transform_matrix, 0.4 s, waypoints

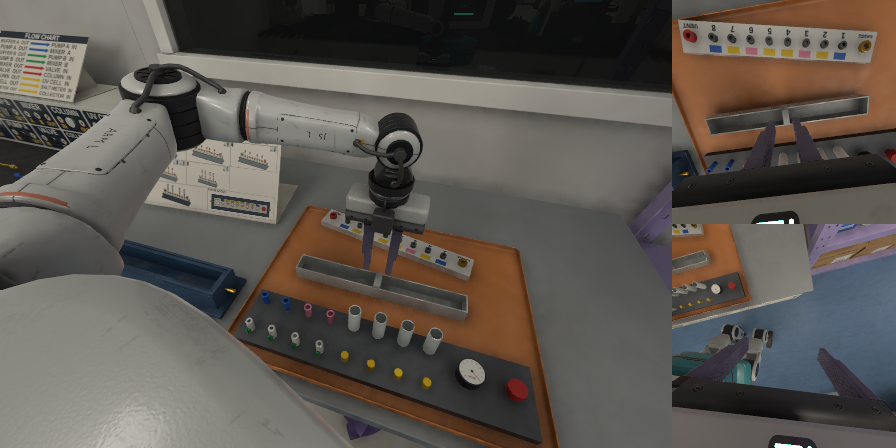R 307 -316 404, 0 0 -100, 0 -100 0, 128. L 469 225 93, -1 0 -100, 38 -93 0, 32. Base. Head 40 42. Camera 134 54 530, 57 48 -67, 64 -77 0
right matrix: 1.000 -0.001 0.001 0.307 -0.001 -1.000 0.000 -0.316 0.001 0.000 -1.000 0.404; gripper: 0.128
left matrix: 0.927 0.375 -0.007 0.469 0.375 -0.927 -0.003 0.225 -0.008 0.000 -1.000 0.093; gripper: 0.032
base: 0.000 0.000 0.000
head: 0.697 0.733

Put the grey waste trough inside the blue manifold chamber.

right matrix: 1.000 -0.001 0.000 0.307 -0.001 -1.000 0.000 -0.316 0.000 0.000 -1.000 0.405
left matrix: 0.928 0.372 -0.001 0.472 0.372 -0.928 -0.006 0.222 -0.003 0.005 -1.000 0.030
